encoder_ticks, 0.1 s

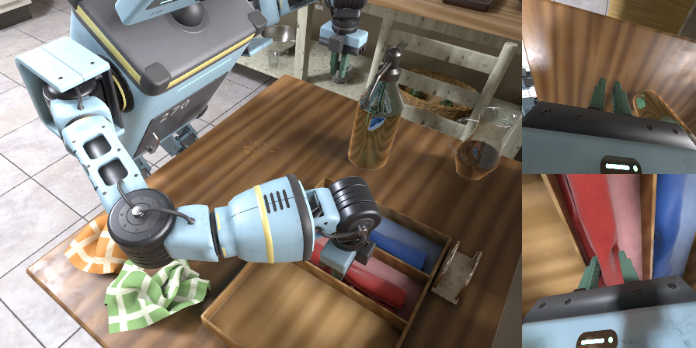R joints 117 23 -80 72 87 -87 -134, 628 -113 790, 0 16 -99, -3 99 16, 34. L joints 140 81 -85 138 -73 102 -31, 342 336 899, 0 1 -100, 100 0 0, 14. Torso joints 279. Base. Camera 751 -529 1446, -43 56 -71, 79 61 0
3381,2310,1139,2869,3038,1053,529,34,3636,2971,1085,3619,1212,3206,1693,14,279,0,0,2048

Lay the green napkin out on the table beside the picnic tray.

3387,2310,1133,2868,3044,1055,530,34,3638,2971,1086,3619,1214,3207,1693,14,278,0,0,2048
